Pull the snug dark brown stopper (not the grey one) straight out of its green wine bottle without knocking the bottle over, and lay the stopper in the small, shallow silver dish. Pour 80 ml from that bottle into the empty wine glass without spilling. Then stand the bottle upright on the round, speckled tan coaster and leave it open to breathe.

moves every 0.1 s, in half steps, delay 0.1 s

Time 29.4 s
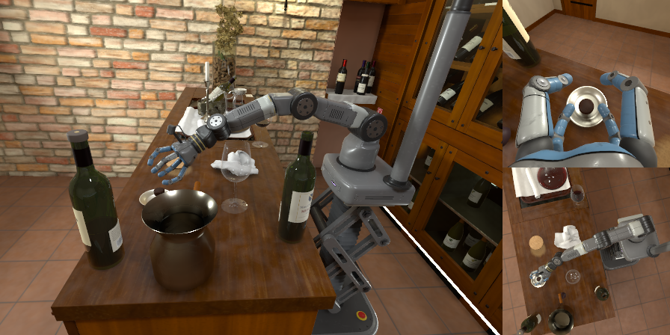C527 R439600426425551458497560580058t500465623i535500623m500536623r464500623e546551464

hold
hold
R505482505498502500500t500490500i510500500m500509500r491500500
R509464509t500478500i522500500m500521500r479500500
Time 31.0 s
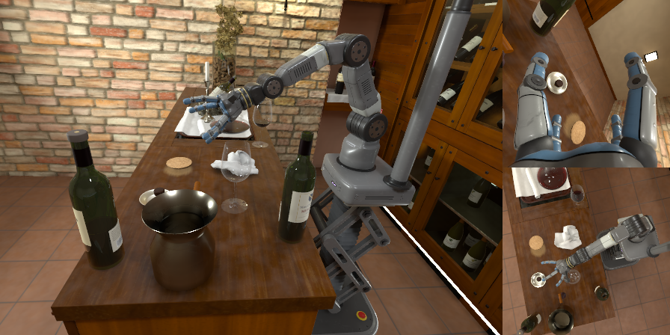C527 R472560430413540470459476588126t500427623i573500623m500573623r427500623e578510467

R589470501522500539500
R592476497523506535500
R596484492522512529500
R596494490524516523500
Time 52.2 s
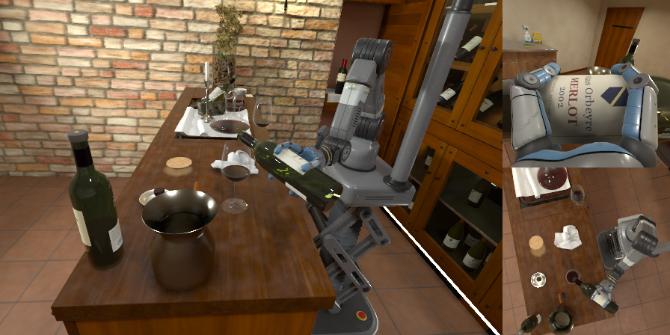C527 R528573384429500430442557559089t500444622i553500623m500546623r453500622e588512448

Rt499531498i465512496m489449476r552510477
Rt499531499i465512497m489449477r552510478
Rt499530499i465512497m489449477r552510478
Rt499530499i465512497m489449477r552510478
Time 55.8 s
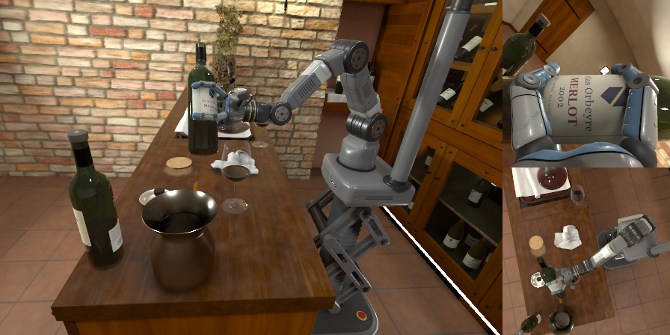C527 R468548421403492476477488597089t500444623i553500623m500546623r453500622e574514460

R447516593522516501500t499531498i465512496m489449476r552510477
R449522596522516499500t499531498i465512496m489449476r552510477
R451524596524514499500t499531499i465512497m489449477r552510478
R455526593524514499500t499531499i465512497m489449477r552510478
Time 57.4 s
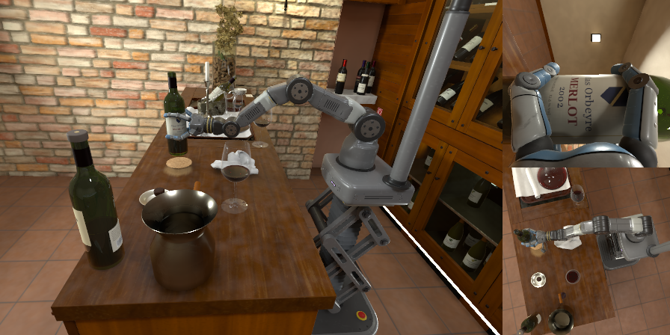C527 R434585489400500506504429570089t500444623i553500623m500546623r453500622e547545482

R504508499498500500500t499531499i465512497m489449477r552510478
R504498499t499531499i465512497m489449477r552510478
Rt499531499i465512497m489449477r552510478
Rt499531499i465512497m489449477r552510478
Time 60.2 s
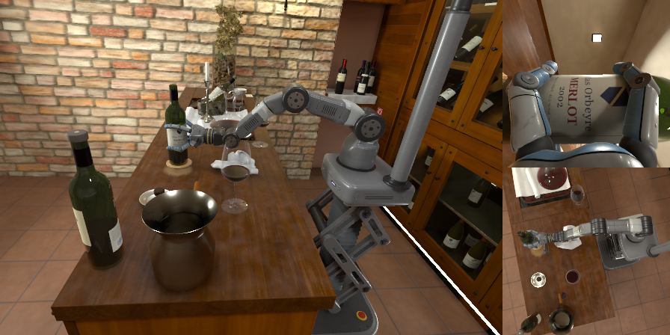C527 R434594489400500506504429571096t500440622i556500623m500549623r450500623e545551482

R502498502t500485500i519500500m500527499r474500499
Rt500486499i519500498m500527496r474500497
Rt500494500i509500499m500513498r488500499
Rt500501501i499500500m500499500r501500501
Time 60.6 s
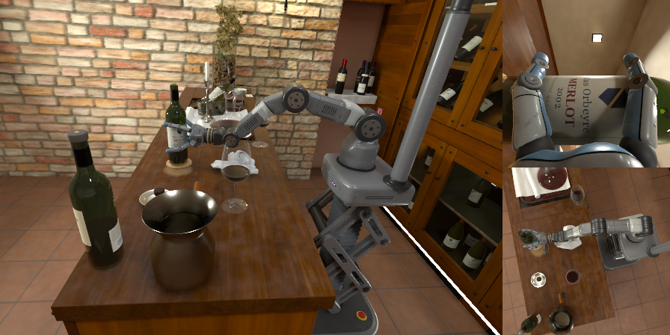C527 R434594489400500506504429571126t500425622i574500623m500574623r426500622e545551482

Rt500503501i497500501r505500502
R508498501
R518496499
R532496499
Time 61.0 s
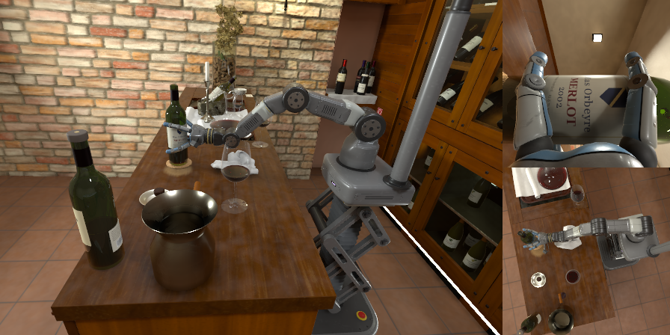C527 R434594489400500506504429570126t500427623i573500623m500573623r427500623e545551482

R546494499
R559494500
R564492499
R559490500
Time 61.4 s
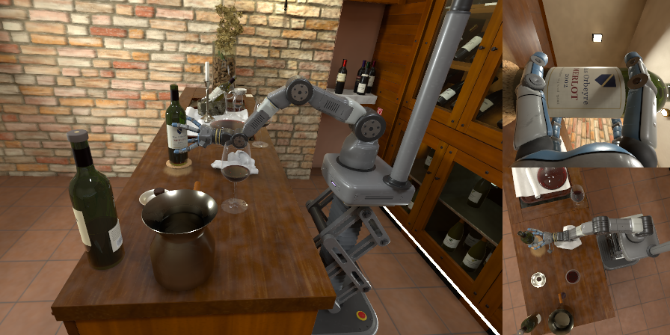C527 R444593488400500506504429571126t500427623i573500623m500573623r427500623e548543482

R540492500
R522496501
R510496501
hold
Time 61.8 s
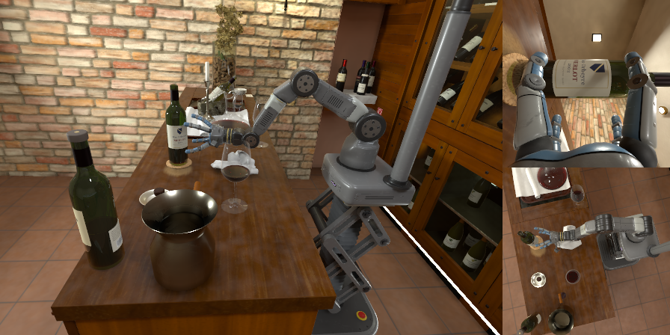C527 R453592488400500506504429571126t500427623i573500623m500573623r427500623e550537482

hold
hold
hold
R500500502
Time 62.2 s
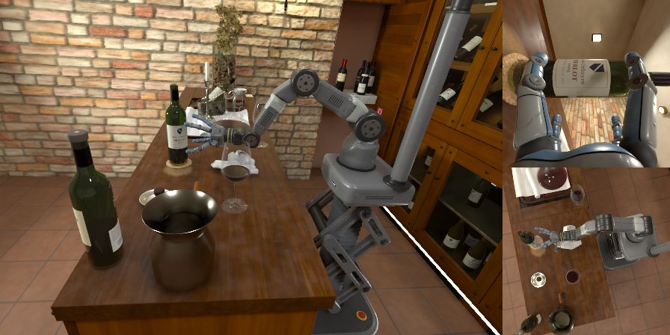C527 R453592488400500506504429571126t500427623i573500623m500573623r427500623e551537482

hold
hold
hold
hold
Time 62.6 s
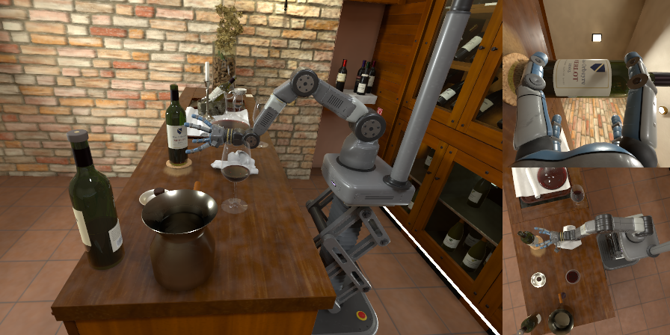C527 R453593488400500506504429571126t500427623i573500623m500573623r427500623e550537482

hold
hold
hold
hold
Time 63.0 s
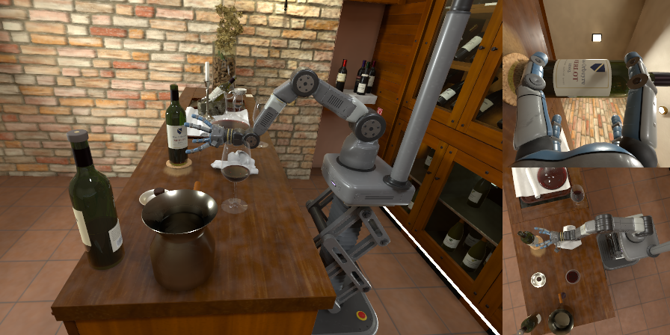C527 R453593488400500506504429571126t500427623i573500623m500573623r427500623e550537482

hold
hold
hold
hold
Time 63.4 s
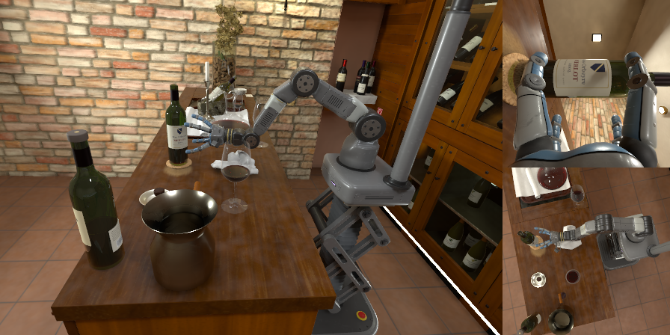C527 R453593488400500506504429571126t500427623i573500623m500573623r427500623e550537482

hold
hold
hold
hold
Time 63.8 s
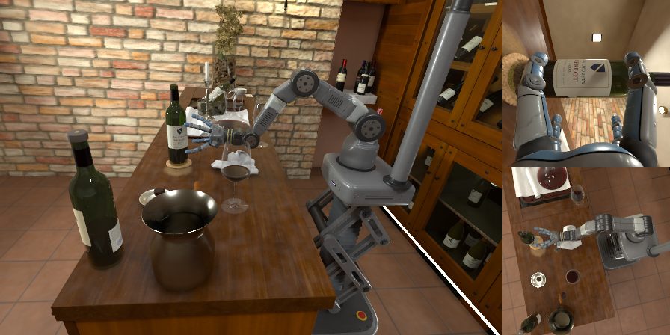C527 R453593488400500506504429571126t500427623i573500623m500573623r427500623e550537482

done
